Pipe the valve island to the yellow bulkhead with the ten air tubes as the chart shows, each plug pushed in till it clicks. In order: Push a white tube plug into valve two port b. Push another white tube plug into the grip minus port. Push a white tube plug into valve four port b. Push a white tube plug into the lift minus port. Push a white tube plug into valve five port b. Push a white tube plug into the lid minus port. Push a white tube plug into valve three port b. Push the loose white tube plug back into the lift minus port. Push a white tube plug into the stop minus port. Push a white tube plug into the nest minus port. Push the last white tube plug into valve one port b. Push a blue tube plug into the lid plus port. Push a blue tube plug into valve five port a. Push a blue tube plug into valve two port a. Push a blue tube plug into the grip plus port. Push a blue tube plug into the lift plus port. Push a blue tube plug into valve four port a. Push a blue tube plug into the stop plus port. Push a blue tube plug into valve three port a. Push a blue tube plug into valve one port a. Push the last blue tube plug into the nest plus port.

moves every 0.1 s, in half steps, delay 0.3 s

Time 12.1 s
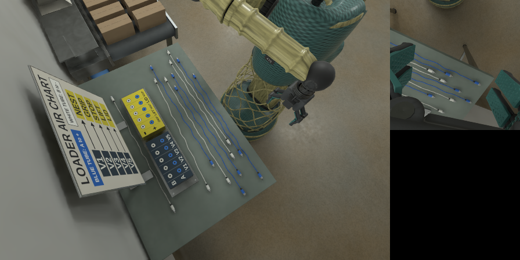C570 R593676338500600499565499424112e505608419

hold
R500494500
R500480500e500482500
R500464500e500464500
R502454499e500454500
R503452501e501456502
R500456500e501460502
R498470501e499466498
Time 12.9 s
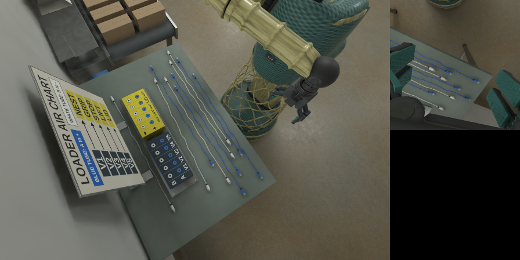C570 R593670338500600499565499424112e505604419

R500488500e498478496
hold
hold
hold
hold
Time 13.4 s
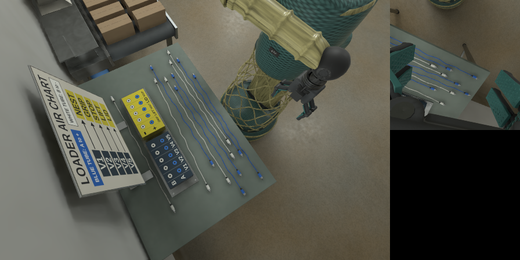C570 R593662338500600499565499424112e505594419

B499500501
B495500509
B488500523
R504498500 B479499539
B471499552
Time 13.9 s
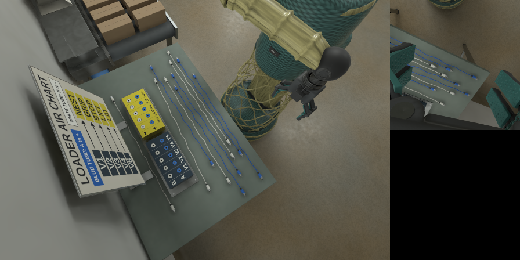C570 R594662338500600499565499424112e505594419

R507498501 B466498561
B464498567
R502500499 B463498566
B465498562
B470498554
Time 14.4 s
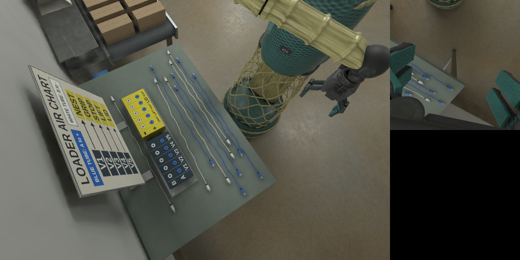C570 R627662342500600499578499437112e522594407

B477499541
R496500500 B485499524
R493500499
hold
hold
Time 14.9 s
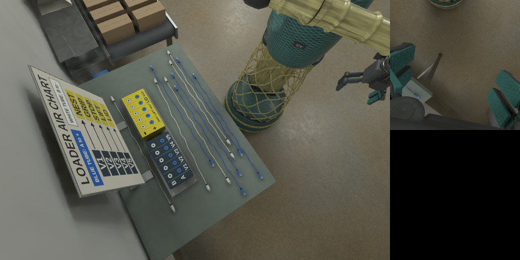C570 R662662352500600499589500454112e548594394

R500500500
hold
hold
hold
R488502503500502500460
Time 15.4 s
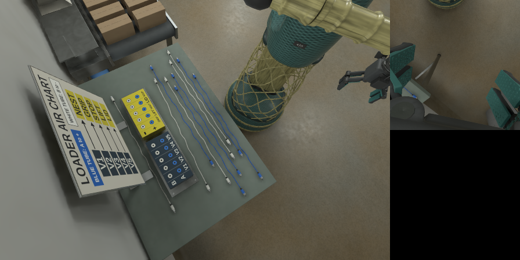C570 R662662353500600499589499455112e550594394

R473502509500502500460
R452504514501504502460
R430508519501508502460
R407510522501512502478
R389510530502516504500
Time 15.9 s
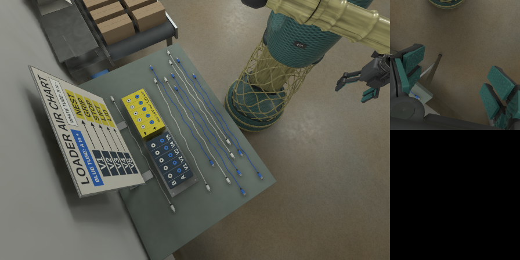C570 R658662354500600499589499454081e547594396

R379510532502520504500
R379512532502522506500
R377514532502524506500
R379512532500524506500
R377512532500526506500
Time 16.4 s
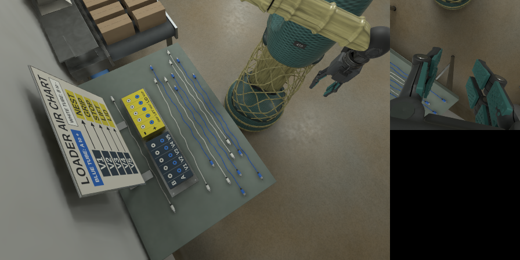C570 R629666362498600500581502441050e525596411

R377512532502526506500
R376512531502528504500
R376512531502528504500
R374512531502528504500e440538599
R377512532502528504500e446542599
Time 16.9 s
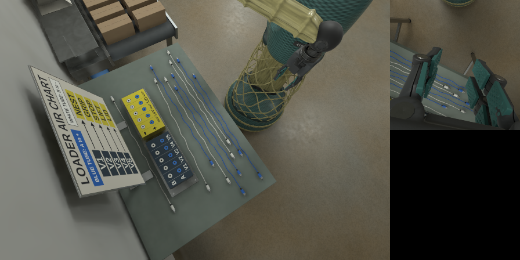C570 R595669371495600502564505423050e503601436

R377512532502530504500e453542600
R379512532500530504500e460542600
R378512530500528504500e465544597
R376512531499528503500e472546594
R376512531499530503500e476548593
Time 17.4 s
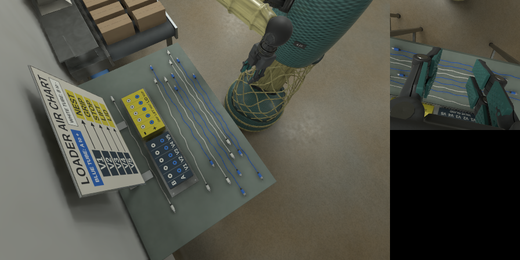C570 R561673380494600504541506409050e486612465

R376512531499530503500e482548586
R378512530499530503500e487546582
R376512531498530501500e490548580
R376512531498530501500e494548572
R376510531497528503500
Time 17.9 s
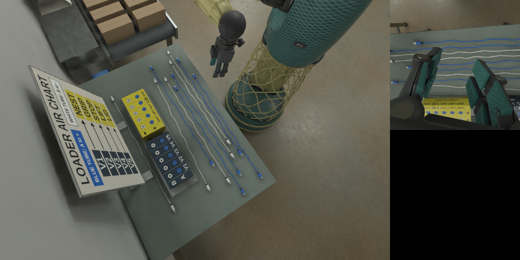C570 R527677389495600504514505401050e479625491

R375510529496528502500
R378510530496530502500
R376512531496530502500
R375512529496528502500
R375512529496528502500
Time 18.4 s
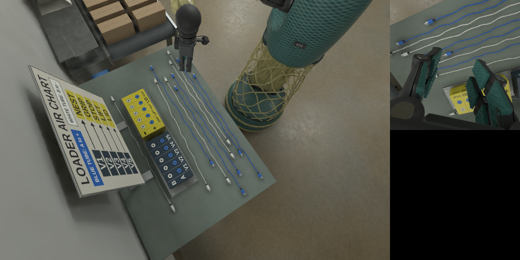C570 R492680398497600503486502401050e477638512

R376512531497528503500
R376510531497528503500
R376510531495528504500
R375512529495528504500
R374512530495528504500
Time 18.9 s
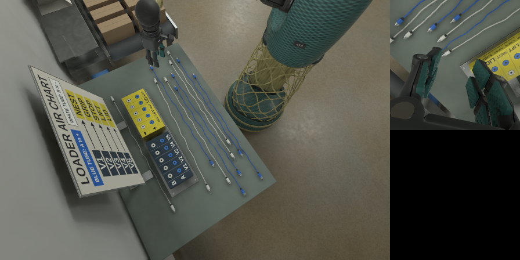C570 R458684406498600500460499408050e478646522

R376510531495526504500
R377512528495526504500e497502488
R378518515495524504500e494496470
R382528498496524506500e491488452
R402542463499524507500e489482427
